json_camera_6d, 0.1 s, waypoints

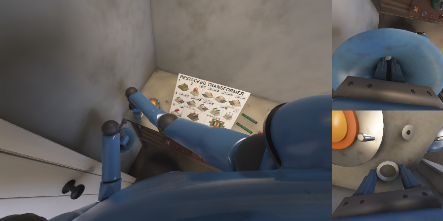R -198 22 916, 0 54 84, 14 83 -54, 62. L -249 201 757, 0 54 84, 92 34 -22, 13. Base. Head -17 57. Camera 798, 0 -54 -84
{"right": {"position": [-0.198, 0.022, 0.916], "rotation": [0.991, -0.112, 0.076, 0.135, 0.832, -0.538], "gripper": 0.062}, "left": {"position": [-0.249, 0.201, 0.757], "rotation": [0.400, -0.771, 0.495, 0.916, 0.335, -0.219], "gripper": 0.013}, "base": [0.000, 0.000, 0.000], "head": [-0.301, 0.999]}

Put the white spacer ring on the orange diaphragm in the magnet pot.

{"right": {"position": [-0.198, 0.023, 0.918], "rotation": [0.991, -0.112, 0.077, 0.135, 0.833, -0.536], "gripper": 0.059}, "left": {"position": [-0.248, 0.201, 0.757], "rotation": [0.400, -0.771, 0.495, 0.916, 0.336, -0.219], "gripper": 0.018}, "base": [0.000, 0.000, 0.000], "head": [-0.288, 0.999]}
